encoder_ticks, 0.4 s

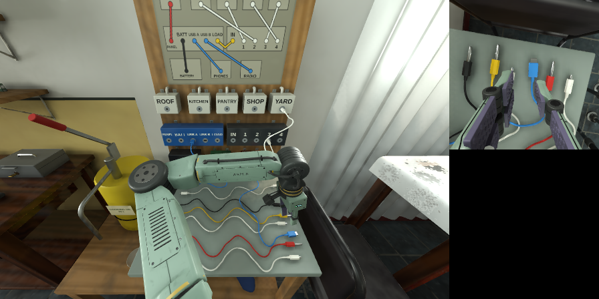R joints -37 96 77 128 -99 -83 -12, 561 -230 101, 4 -24 -97, -99 -16 0, 27. Torso joints 608. Base. Head 0 33. Camera 245 0 579, 84 0 -54, 0 -100 0
1630,3135,2923,3505,917,1102,1911,27,608,0,0,2048,2048,2420

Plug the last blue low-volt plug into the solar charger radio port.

1646,3120,2947,3526,944,1115,1907,27,608,0,0,2048,2049,2420
